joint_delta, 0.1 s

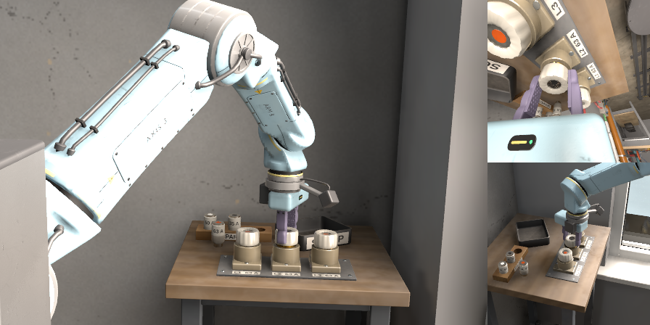R joints 45 46 20 81 -35 66 -106, 559 -326 68, 0 0 -100, -92 39 0, 41. Torso joints 522. Camera -555 -280 414, 98 3 -19, 3 -100 2

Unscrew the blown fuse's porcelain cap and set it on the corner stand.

R534511549496447508276491
